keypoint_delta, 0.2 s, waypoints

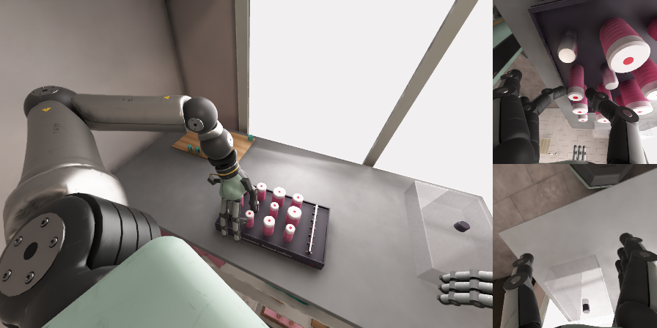R 451 440 59, 0 100 0, -76 0 65, 126, tips 0 -75 145, 23 74 147, 0 74 147, -23 74 147. L 4 496 308, 32 91 -25, 57 2 82, 29, tips 0 25 144, 23 -83 143, 0 -21 146, -23 -81 144. Base. Head 40 44. Camera 589, 0 69 72, 100 0 0

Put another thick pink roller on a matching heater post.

R500500500500500500500500500r500500500 L500496500504501505497501495t500502500i500485490m500496500r500482488
